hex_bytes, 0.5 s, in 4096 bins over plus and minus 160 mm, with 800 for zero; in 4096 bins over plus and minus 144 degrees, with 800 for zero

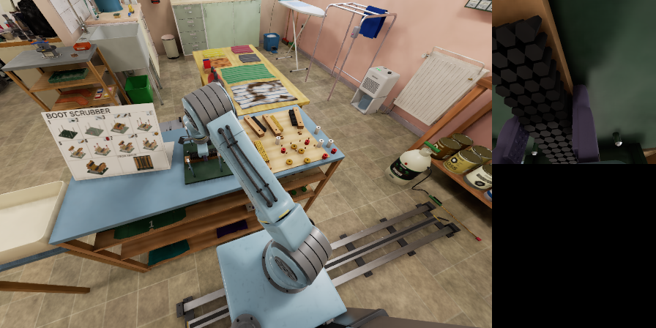R -205 634 573, 0 100 0, -25 0 97, 36. Base. Head -19 52. Camera 665, 0 78 62, 100 0 0

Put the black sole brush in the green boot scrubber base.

801800804800800800492800800800800800
